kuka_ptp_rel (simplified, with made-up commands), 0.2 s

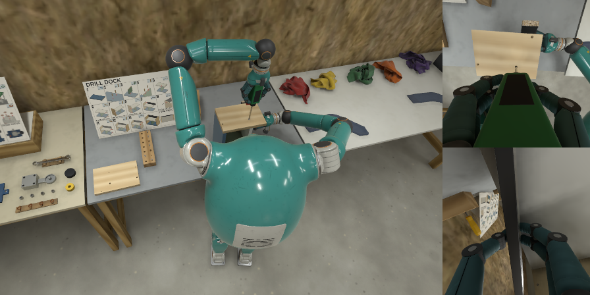R joints 61 51 -81 85 3 56 -16, 398 -10 136, -21 98 1, -93 -21 30, 9, tips 0 -15 145, 12 11 145, -12 11 145. L joints 132 46 -76 104 -51 93 14, 297 0 412, 1 0 -100, 26 -96 0, 35, tips 0 26 144, 12 -26 146, -12 -25 146. Torso joints 485. Base. Camera -552 215 1235, 58 -7 -81, -3 -100 7

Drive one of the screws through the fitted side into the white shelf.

R: GRIP(0.0)
L: PTP_REL {A1 -0.05, A2 0.01, A3 -0.02, A4 0.14, A5 -0.05, A6 -0.10, A7 0.07}
L: GRIP(20.3)
